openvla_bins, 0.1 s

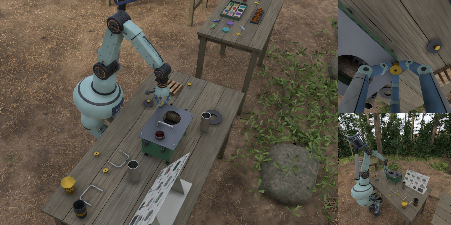R -48 -52 1984, -5 70 72, 15 -70 69, 22, tips 0 -17 147, 18 9 146, -16 11 146. Base. Camera 1575, 5 -70 -71

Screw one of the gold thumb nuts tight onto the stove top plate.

128 128 127 126 157 158 12 128 128 128 128 129 128 127 128 128 128 128 128
